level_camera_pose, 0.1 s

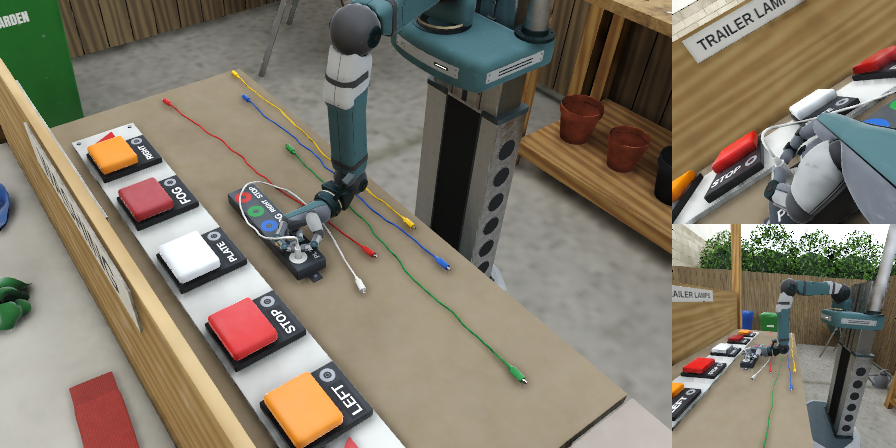R -83 960 975, 0 28 -96, -100 -3 -1, 2, tips 21 35 106, 20 58 109, 6 45 63. Base. Camera 1005, 0 67 74, 100 0 0
R479740494500528404400497499002t500500500i500500500m500500500 B500500500

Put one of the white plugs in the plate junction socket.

R479740495499528404400497500008t498494500i498507499m500499502
